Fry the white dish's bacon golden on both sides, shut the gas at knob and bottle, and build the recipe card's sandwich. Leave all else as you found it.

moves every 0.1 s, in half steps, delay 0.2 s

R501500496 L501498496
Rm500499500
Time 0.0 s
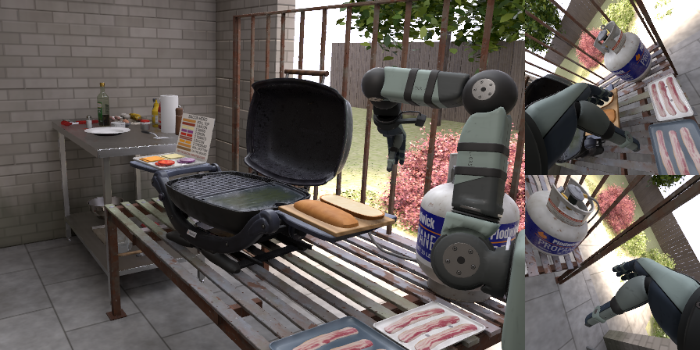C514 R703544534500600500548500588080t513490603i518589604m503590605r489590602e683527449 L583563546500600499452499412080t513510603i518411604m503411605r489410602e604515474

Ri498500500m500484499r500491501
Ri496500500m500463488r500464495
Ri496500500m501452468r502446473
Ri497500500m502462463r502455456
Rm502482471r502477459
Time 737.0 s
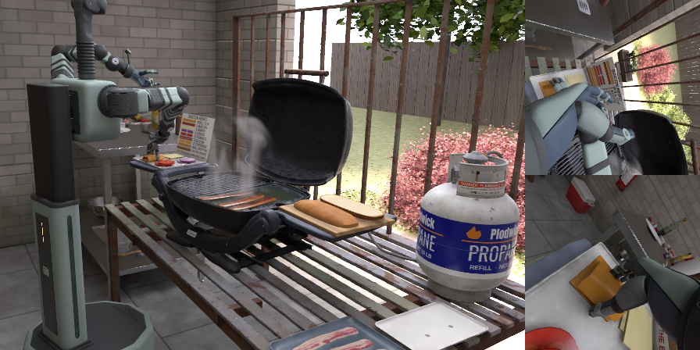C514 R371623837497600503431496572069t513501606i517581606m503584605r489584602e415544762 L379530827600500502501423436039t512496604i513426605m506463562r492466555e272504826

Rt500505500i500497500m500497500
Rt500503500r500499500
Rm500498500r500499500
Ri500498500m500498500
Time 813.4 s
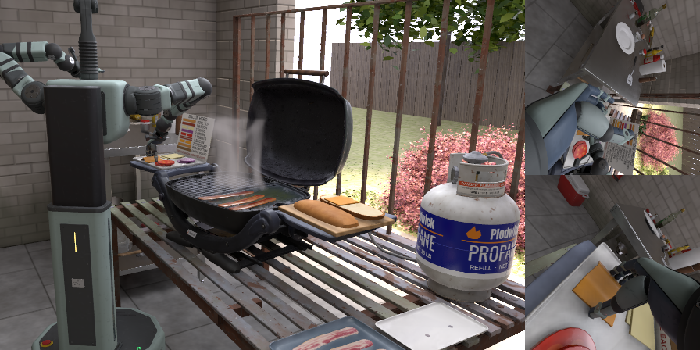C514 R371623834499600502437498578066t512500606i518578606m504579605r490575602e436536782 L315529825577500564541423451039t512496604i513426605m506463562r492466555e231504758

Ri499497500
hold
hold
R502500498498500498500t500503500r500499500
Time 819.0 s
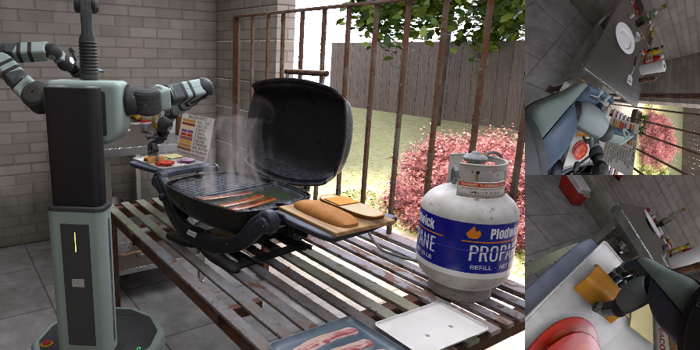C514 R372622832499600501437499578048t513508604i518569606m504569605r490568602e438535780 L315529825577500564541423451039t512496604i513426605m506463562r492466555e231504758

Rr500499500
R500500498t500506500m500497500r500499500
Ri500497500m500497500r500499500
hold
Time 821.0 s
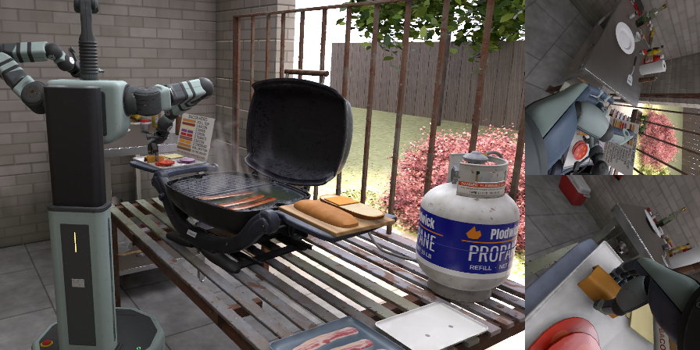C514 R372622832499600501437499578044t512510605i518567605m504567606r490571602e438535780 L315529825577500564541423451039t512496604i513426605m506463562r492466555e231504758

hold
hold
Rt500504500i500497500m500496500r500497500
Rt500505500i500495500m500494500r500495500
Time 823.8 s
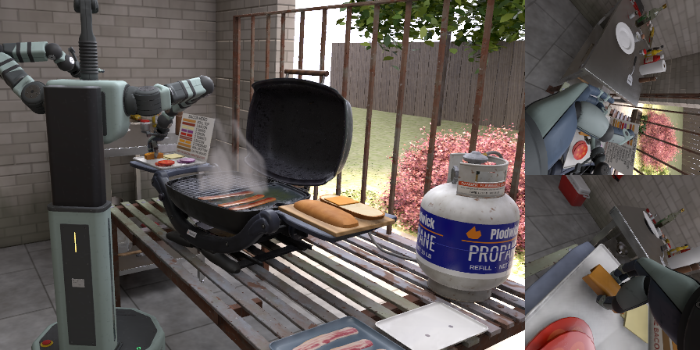C514 R372619831499600501437499578025t513520604i518557605m504557605r490553602e438533779 L315529825577500564541423451039t512496604i513426605m506463562r492466555e231504758

R500498498
hold
R500492498
R500484498
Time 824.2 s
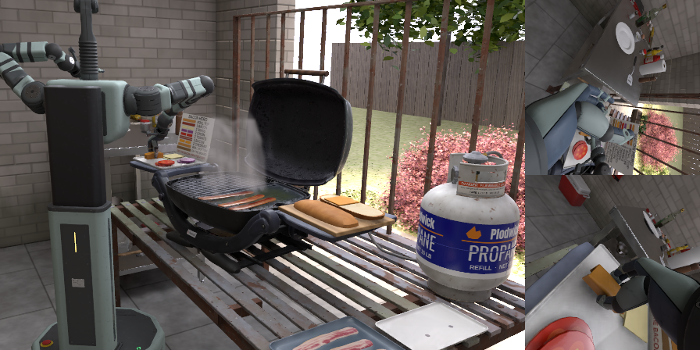C514 R372619831499600501437499578025t513520604i518557605m504557605r490553602e438533779 L315530825577500564541423451039t512496604i513426605m506463562r492466555e231504758

R500474498
R500462498
R513458492500506500500
R534462484498518500500
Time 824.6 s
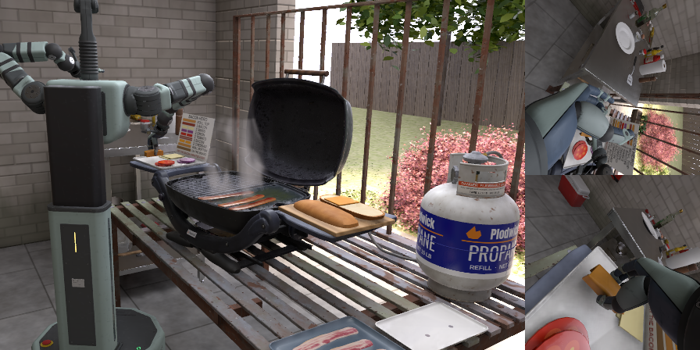C514 R372614831499600501437499578025t513520604i518557605m504557605r490553602e439530778 L315530825577500564541423451039t512496604i513426605m506463562r492466555e231504758

R555470477498528500500
R566480471500532500500
R570488468500534498500e541502455
R570490470500536498500
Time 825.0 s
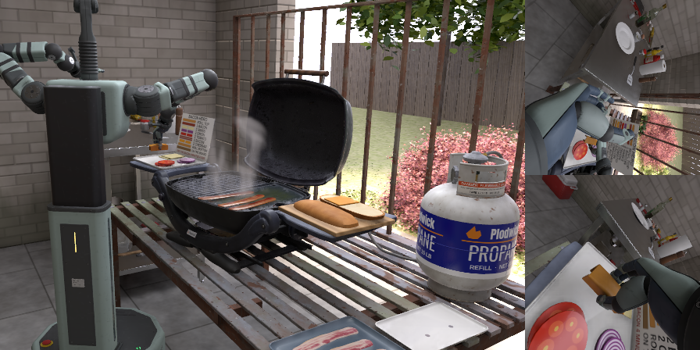C514 R383607827499600500452499588025t513520604i518557605m504557605r490553602e446526770 L315529825577500564541423451039t512496604i513426605m506463562r492466555e231504758

R570490470500536500500
R570490468500536500500
R570490468500536498500
R570490470498536498500
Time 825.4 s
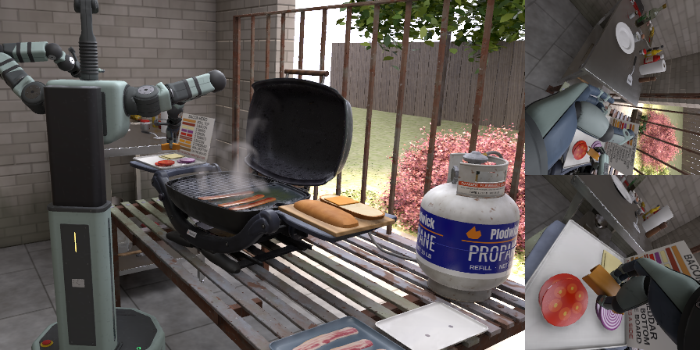C514 R398605821499600501478499598025t513520604i518557605m504557605r490553602e454527759 L315529825577500564541423451039t512496604i513426605m506463562r492466555e231505758

R568488470498536500500
R570488470500536500500
R570490468500534498500
R568490468500534498500
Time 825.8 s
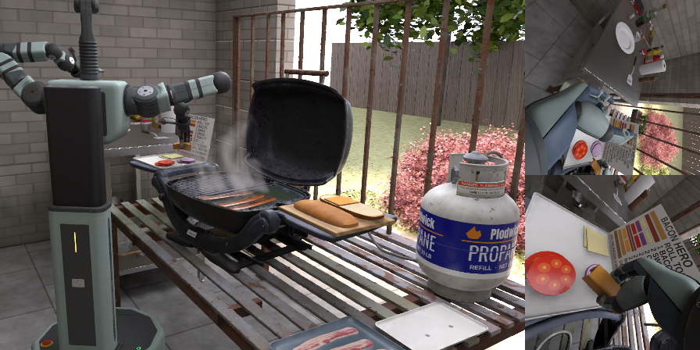C514 R415603813499600500509500600025t513520604i518557605m504557605r490553602e460528748 L315529825577500564541423451039t512496604i513426605m506463562r492466555e231505758

R558490474500530500500
R543492481500524500500
R526494487500516498500
R511498494
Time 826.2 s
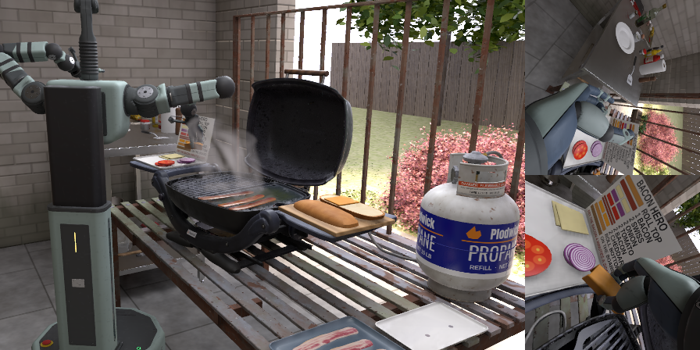C514 R427602809499600500529500596025t513520604i518557605m504557605r490553602e463532740 L316529825577500564541423451039t512496604i513426605m506463562r492466555e231505758

hold
hold
hold
hold
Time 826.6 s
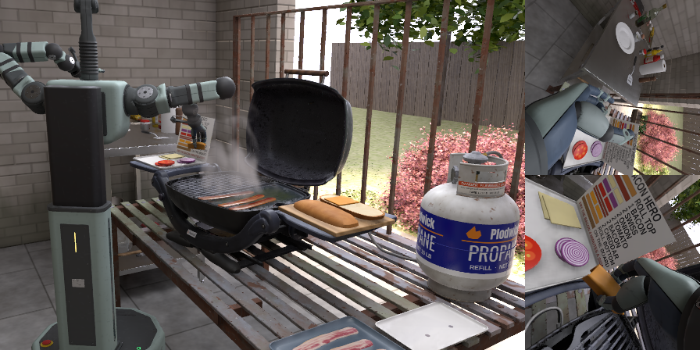C514 R428602808500600500530500595025t513520604i518557605m504557605r490553602e463532739 L315530825577500564541423451039t512496604i513426605m506463562r492466555e231505758

hold
R495496497
hold
R498498498
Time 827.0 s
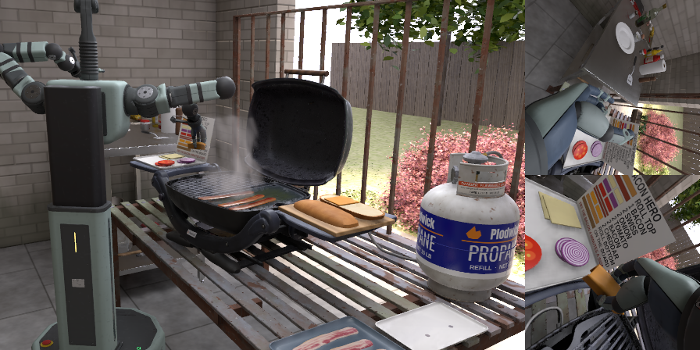C514 R427601808500600500530500595025t513520604i518557605m504557605r490553602e463532740 L316529825577500564541423451039t512496604i513426605m506463562r492466555e231505758

hold
hold
R500498498
B499496498
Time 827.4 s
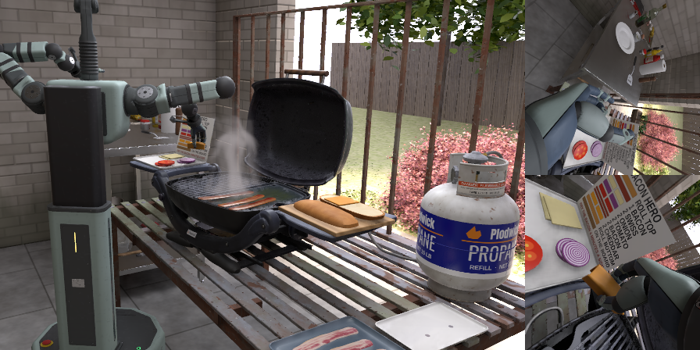C514 R427601808500600500530500595025t513520604i518557605m504557605r490553602e463531740 L315529825577500564541423451039t512496604i513426605m506463562r492466555e231505758

B496490493
B493484488
R507500495500500502500 B490477483
B487470478
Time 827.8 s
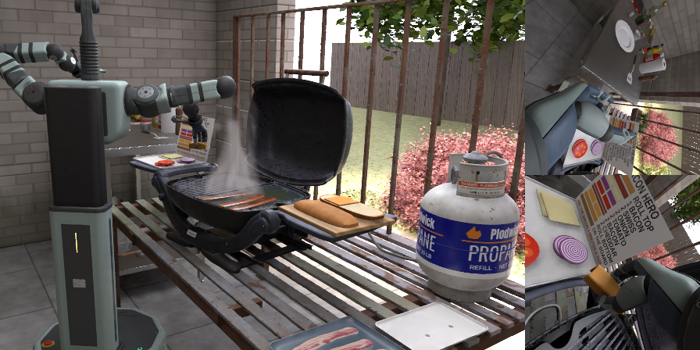C514 R432601805501600500532500595025t513520604i518557605m504557605r490553602e467531736 L320530824578500562540423450039t512496604i513426605m506463562r492466555e236505758

B484464474
B481459470
B479454466
B477450463
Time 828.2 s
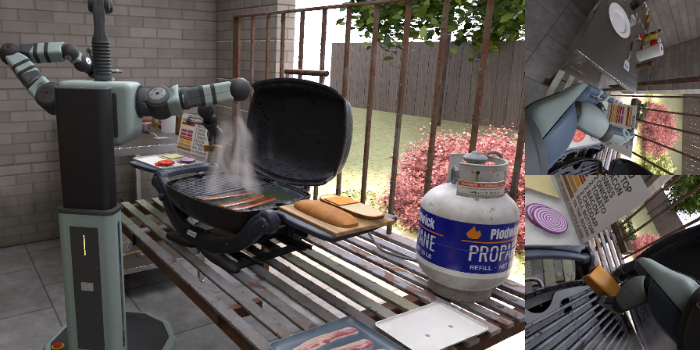C514 R454601790500600500539500592025t513520604i518557605m504557605r490553602e484532717 L345530817583500556536423447039t512496604i513426605m506463562r492466555e255504758

B476446460
B474442458
B472439455
B471437454
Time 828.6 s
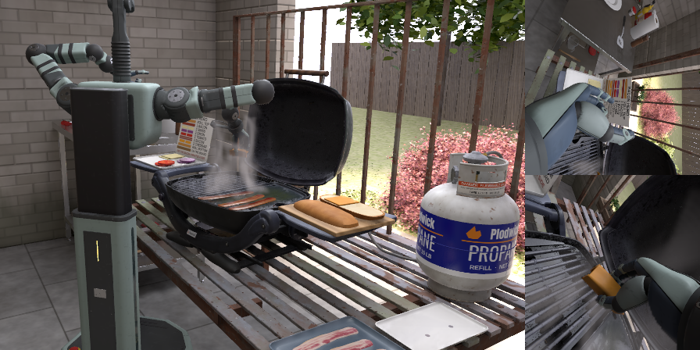C514 R490601759500600500551500586025t513520604i518557605m504557605r490553602e507532688 L385530801590500545528423443039t512496604i513426605m506463562r492466555e284505756

B470437453
B470436452
B470436452
B470436453
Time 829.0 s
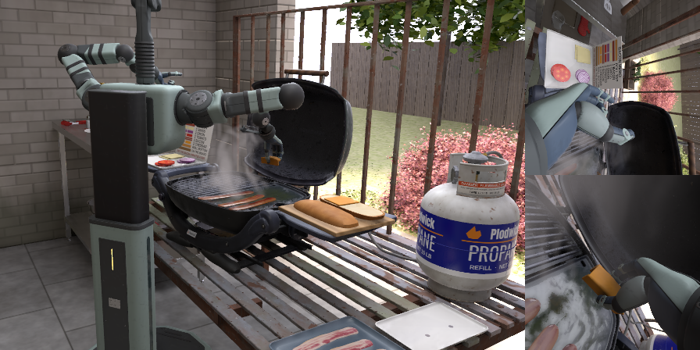C514 R523601721499600500563500578025t513520604i518557605m504557605r490553602e529532649 L426529778595500531520423439039t512496604i513426605m506463562r492466555e318504748

B471438454
B472440456
B474443458
B476447461
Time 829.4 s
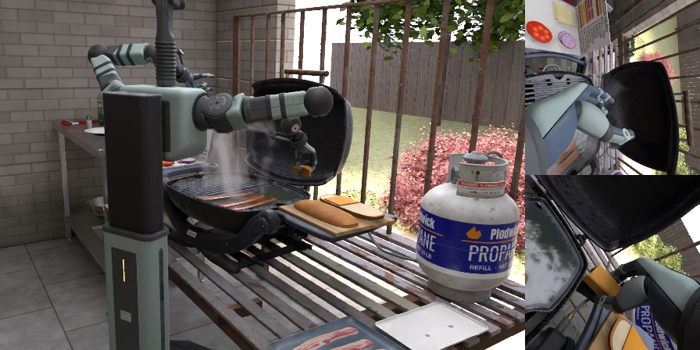C514 R549602680499600500573500568025t513520604i518557605m504557605r490553602e545532608 L461529750598500518511423437039t512496604i513426605m506463562r492466555e350504735

B478451463
B480455467
B482460471
B485466475
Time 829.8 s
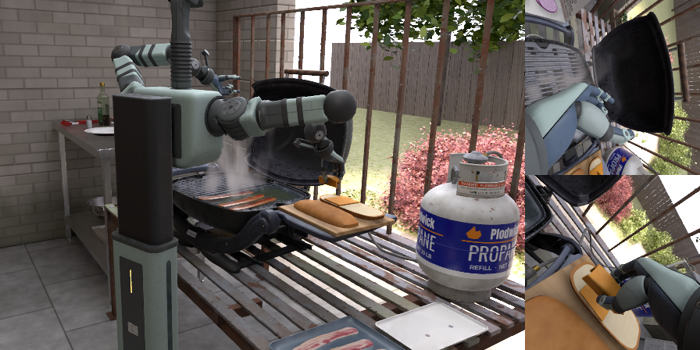C514 R564602651499600500579500561025t513520604i518557605m504557605r490553602e554531574 L482529729600500508505423436039t512496604i513426605m506463562r492466555e374505722

B488472479
B491479484
B494485489
B497492494
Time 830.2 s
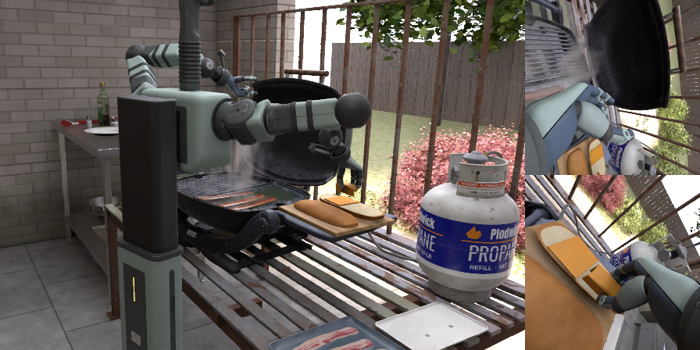C514 R573602628499600500583500555025t513520604i518557605m504557605r490553602e557531554 L497529712600500501501423436039t512496604i513426605m506463562r492466555e388505714

hold
hold
hold
hold
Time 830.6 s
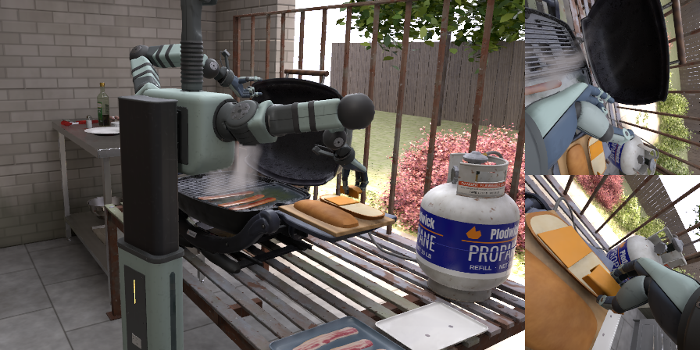C514 R573601627499600500584500555025t513520604i518557605m504557605r490553602e557531551 L498530711600500501500423436039t512496604i513426605m506463562r492466555e390505712

hold
hold
hold
hold
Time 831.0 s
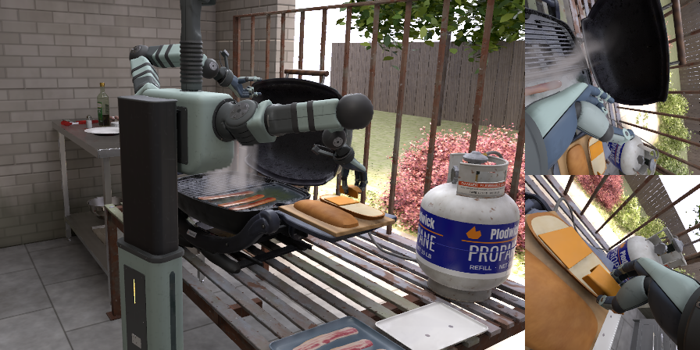C514 R573601626499600500584500555025t513520604i518557605m504557605r490553602e557532551 L498529711600500500500423436039t512496604i513426605m506463562r492466555e390505712

hold
R511508514
R527518530502500498500
R540526544
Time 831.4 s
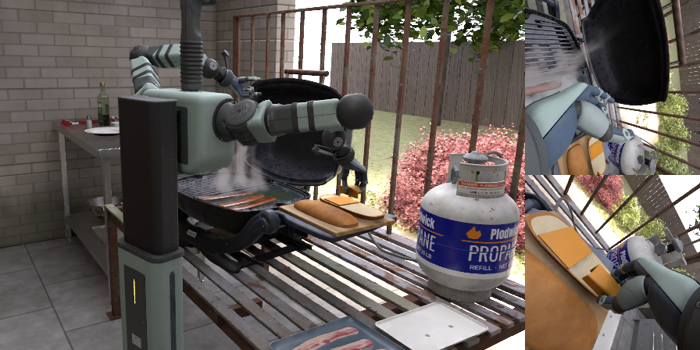C514 R574602628500600500584500555025t513520604i518557605m504557605r490553602e558531552 L497529711600500500500423436039t512496604i513426605m506463562r492466555e390505712

R545532551502498498500
R533536539
R515536520
R505532505502500498500
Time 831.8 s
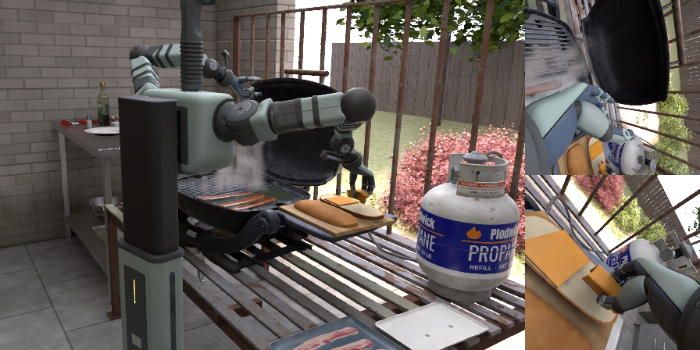C514 R583610638501600500583499555025t513520604i518557605m504557605r490553602e561529563 L498530711600500501500423436039t512496604i513426605m506463562r492466555e390505712

R500524498
R497512496
hold
hold
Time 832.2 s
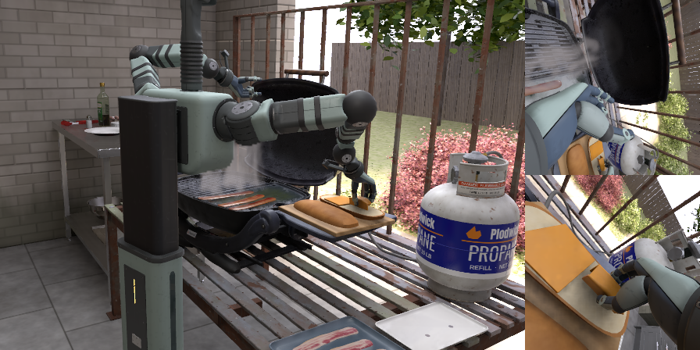C514 R584615638502600501583498555025t513520604i518557605m504557605r490553602e562531565 L498529711600500500500423436039t512496604i513426605m506463562r492466555e390504712

R498498500
Rt500499500
R498500498t500498500i500502500m500502500r500503500
R498504498t500494500i500507500m500507500r500510500
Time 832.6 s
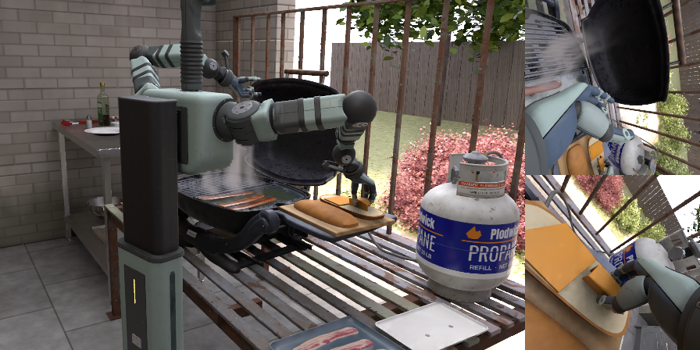C514 R584615638502600501583498555025t513519604i518557605m504557605r490553602e562531565 L498530711600500500500423436039t512496604i513426605m506463562r492466555e390505712

Rt500493500i500509500m500510500r500511500
R498502500t500493500i500508500r500511500
R498502500t500496500r500508500
R498502498
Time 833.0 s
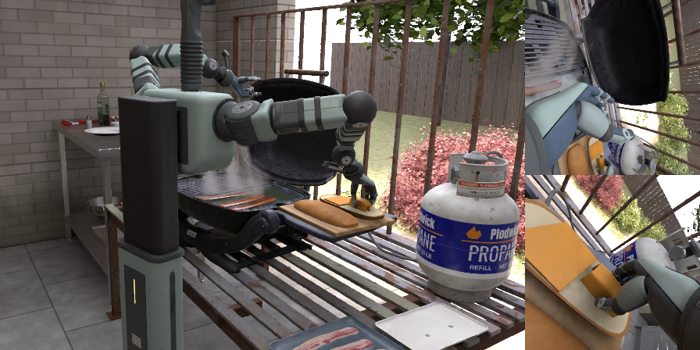C514 R584616638502600501583498555040t513513604i518566605m504566605r490563602e562532565 L498529711600500500500423436039t512496604i513426605m506463562r492466555e390505712

R498502498
hold
hold
hold
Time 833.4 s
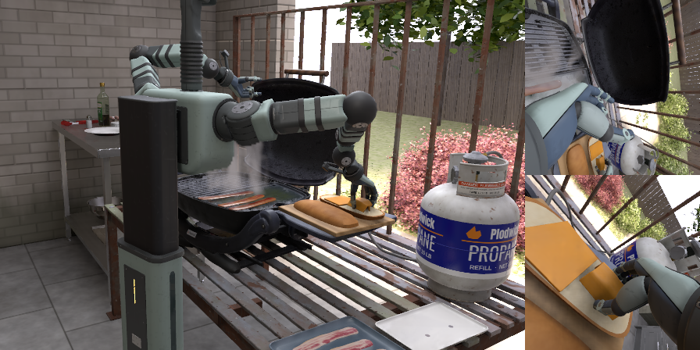C514 R584617638502600501583498555044t513511604i518568605m504567605r490568602e562532565 L498529711600500500500423436039t512496604i513426605m506463562r492466555e390505712

hold
R498500498
R498502498
R498504498
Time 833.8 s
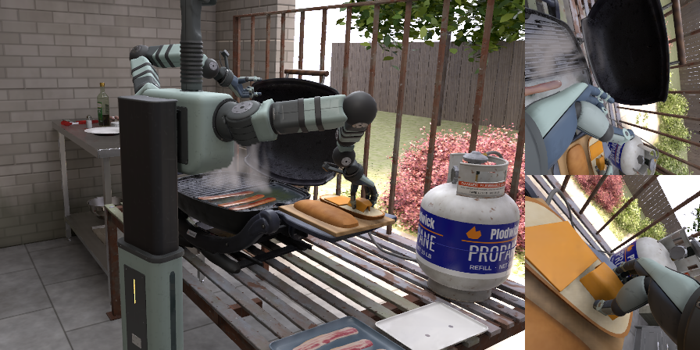C514 R584617638502600501583498555044t513511604i518568605m504568605r490568602e562532565 L498529711600500500500423436039t512496604i513426605m506463562r492466555e390505712

R498504498
R498498498
hold
hold
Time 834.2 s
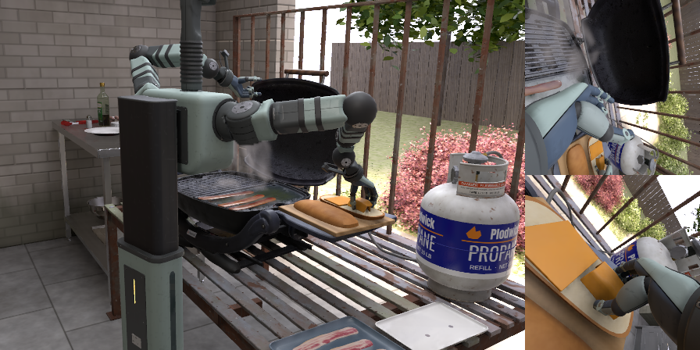C514 R584617638502600501583498555044t513511604i518568605m504568605r490568602e562532565 L498529711600500500500423436039t512496604i513426605m506463562r492466555e390505712

hold
hold
hold
Rt500498500i500502500m500502500r500502500
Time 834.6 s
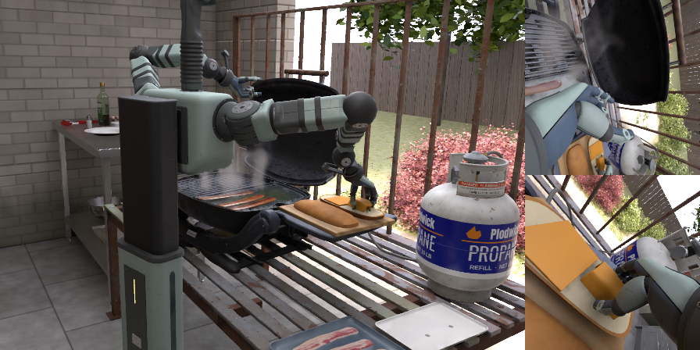C514 R584617638502600501583498555044t513511604i518568605m504568605r490568602e562532565 L498529711600500500500423436039t512496604i513426605m506463562r492466555e390505712

R500498500t500495500i500505500m500506500r500506500
Rt500490500i500509500m500509500r500509500
Rt500488500i500510500m500511500r500511500
R498498498t500488500i500511500m500511500r500511500
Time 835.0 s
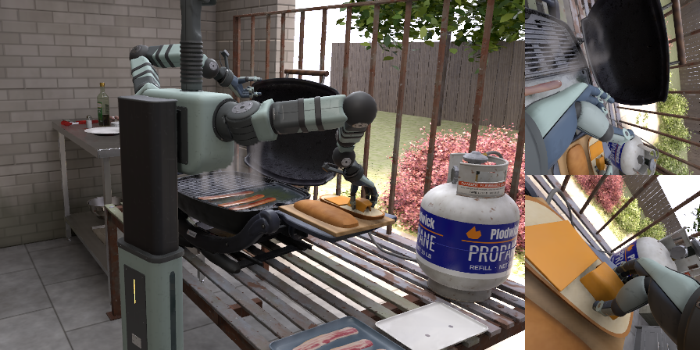C514 R584617638502600501583498555057t513504605i518574605m504574605r489575602e562532565 L498529711600500500500423436039t512496604i513426605m506463562r492466555e390505712

Rt500489499i500508500m500511500r500510500
Rt500490498i500511498m500511499r500510499
Rt500490497i500511497m500512498r500512497
Rt500491496i500510496m500510497r500510496
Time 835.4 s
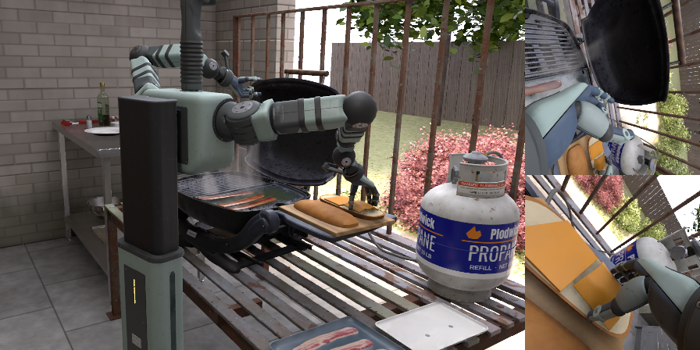C514 R584617638502600501583498555080t513492604i518585605m504586605r489586602e562532565 L498529711600500500500423436039t512496604i513426605m506463562r492466555e390505712

Rr500507497
hold
hold
Rt502499500
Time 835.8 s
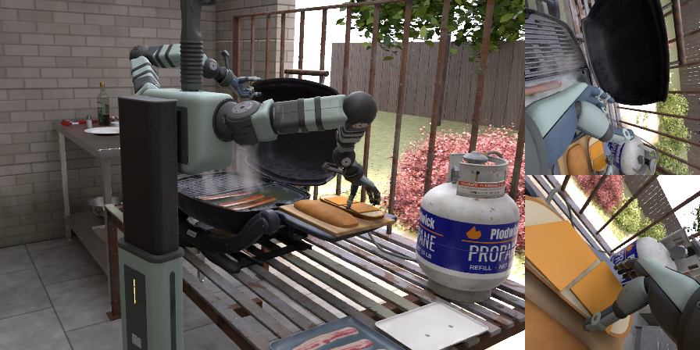C514 R584617638502600501583498555080t513484600i518594601m504596602r489596599e562532565 L498529711600500500500423436039t512496604i513426605m506463562r492466555e390505712

hold
Rt500500499
Rt499500500
hold
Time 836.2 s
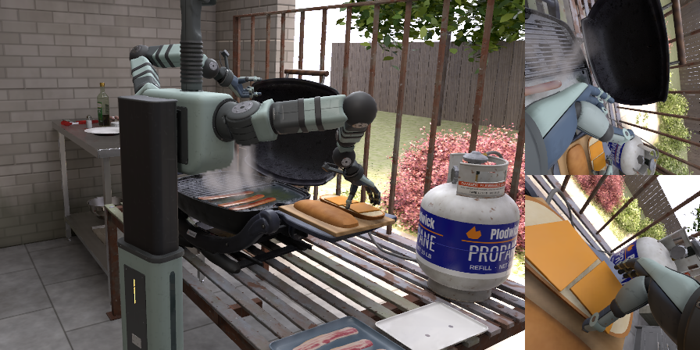C514 R584617638502600501583498555080t514483600i518595601m504596602r489596599e562532565 L498529711600500500500423436039t512496604i513426605m506463562r492466555e390505712

hold
hold
hold
hold
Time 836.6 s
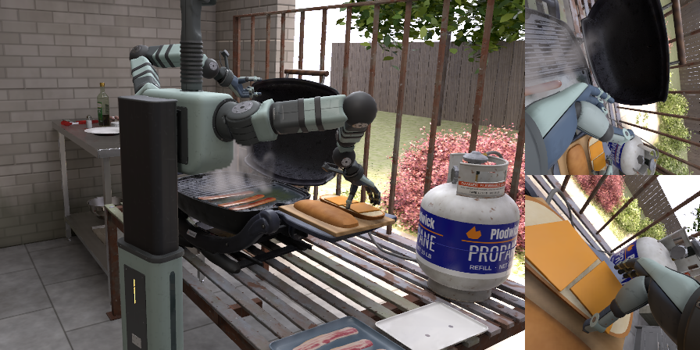C514 R584617638502600501583498555080t513483600i518595601m504596602r489596599e562532565 L498529711600500500500423436039t512496604i513426605m506463562r492466555e390505712

hold
hold
hold
hold
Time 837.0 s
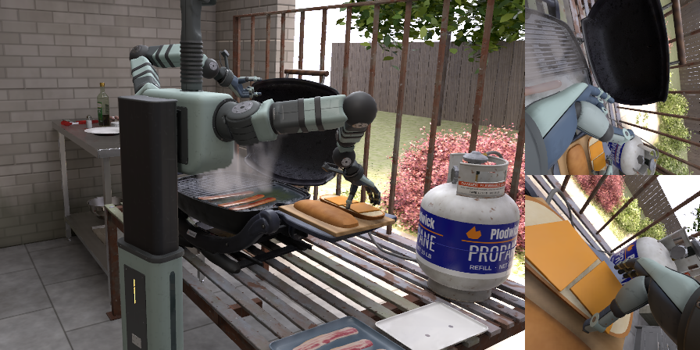C514 R584617638502600501583498555080t513483600i518595601m504596602r489596599e562532565 L498529711600500500500423436039t512496604i513426605m506463562r492466555e390505712

hold
hold
hold
hold
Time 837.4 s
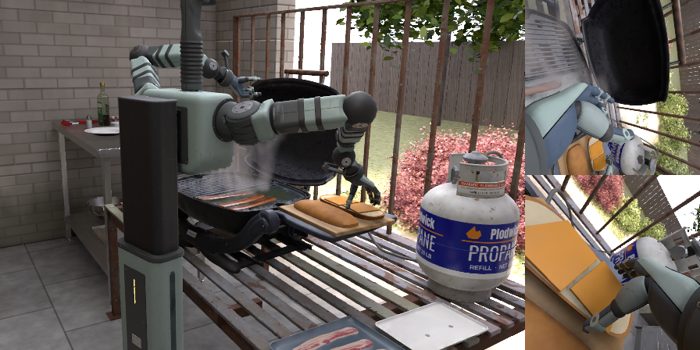C514 R584617638502600501583498555080t513483600i518595601m504596602r489596599e562532565 L498529711600500500500423436039t512496604i513426605m506463562r492466555e390505712

hold
R498478500
R492460503500498500500
R469460519500488500500
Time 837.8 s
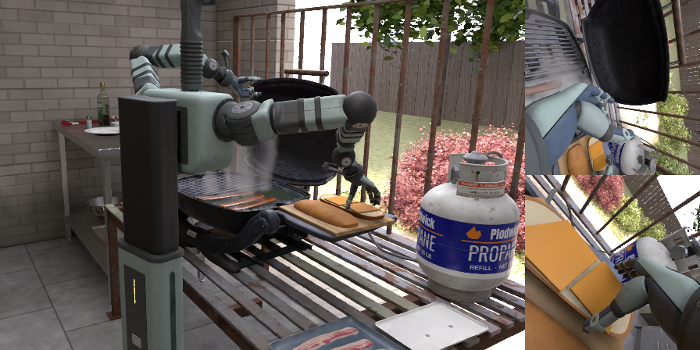C514 R584615638502600501583498555080t513483600i518595601m504596602r489596599e562531565 L498530711600500500500423436039t512496604i513426605m506463562r492466555e390505712

R443472536500476500500
R427486549498468500500
R418494556498466500500
R415498559500464500500
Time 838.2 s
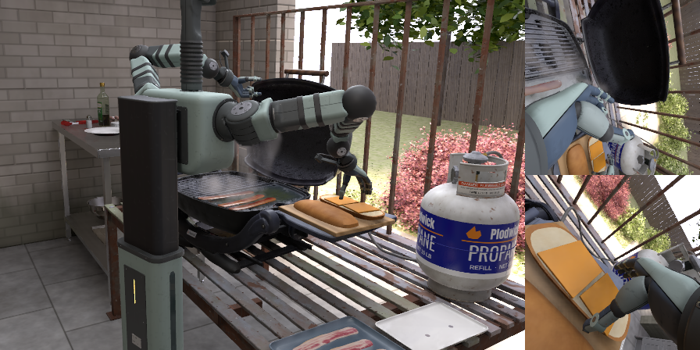C514 R574609645501600501574498568080t513483600i518595601m504596602r489596599e562527569 L498529711600500500500423436039t512496604i513426605m506463562r492466555e390505712

R415500559500464500500e504494558
R414498557500464500500
R414500557500464502500
R414498557500464502500
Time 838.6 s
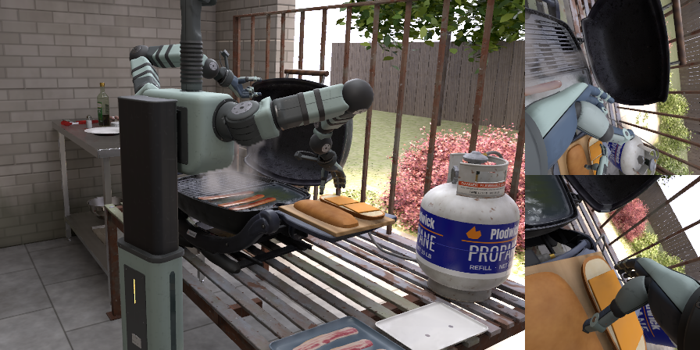C514 R553609660501600501550499587080t513483600i518595601m504596602r489596599e563524582 L498530711600500501500423436039t512496604i513426605m506463562r492466555e390505712

R417498559500464500500
R416498557500464500500
R416498557500464500500e485504569
R416498557500464502500
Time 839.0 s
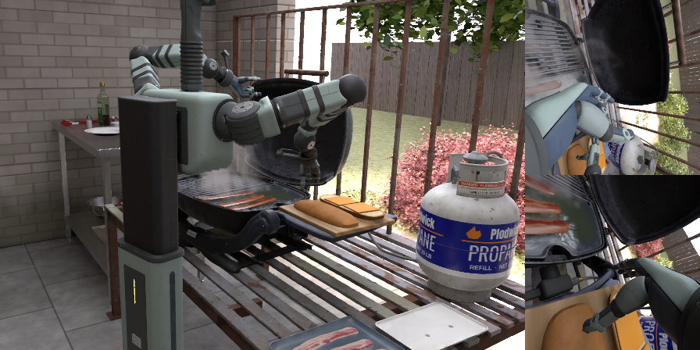C514 R537609671501600500528499596080t513483600i518595601m504596602r489596599e560522598 L497529711600500501500423436039t512496604i513426605m506463562r492466555e390505712

R416500557500464502500
R416498557500464500500
R416498555500466500500
R416498557502464500500e468512564
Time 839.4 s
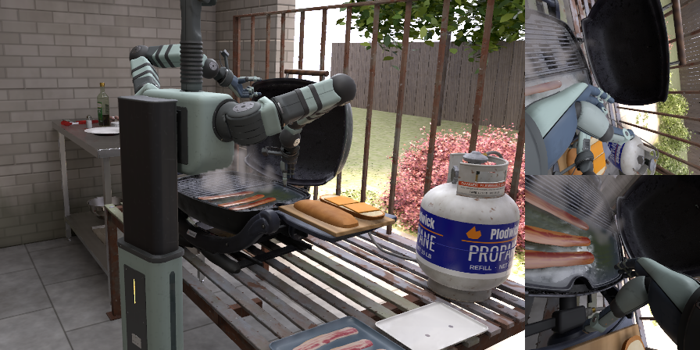C514 R517609686501600500497500600080t513483600i518595601m504596602r489596599e555522614 L497530711600500501500423436039t512496604i513426605m506463562r492466555e390505712

R418498556500464500500e466516563
R416498557500464502500
R416498555500464502500
R418498554500466500500
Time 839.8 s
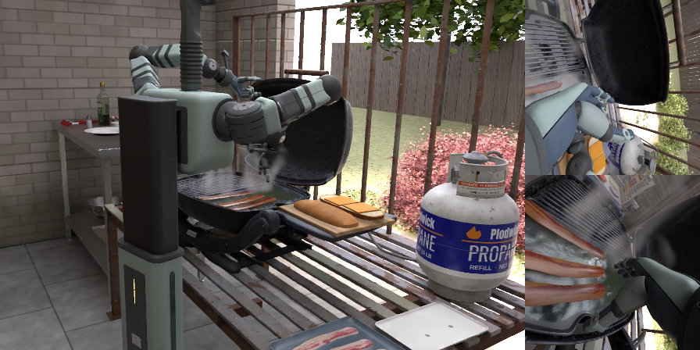C514 R501609697500600500474500597080t513483600i518595601m504596602r489596599e547524628 L497530711600500501500423436039t512496604i513426605m506463562r492466555e390504712

R423498551502468500500
R438498541502474500500
R458498525500480500500
R478498512
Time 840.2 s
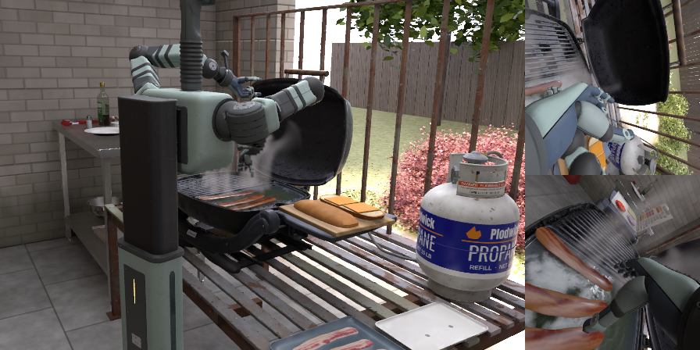C514 R484609710501600500450501587080t513483600i518595601m504596602r489596599e535526640 L497530711600500501500423436039t512496604i513426605m506463562r492466555e390504712

hold
hold
hold
hold
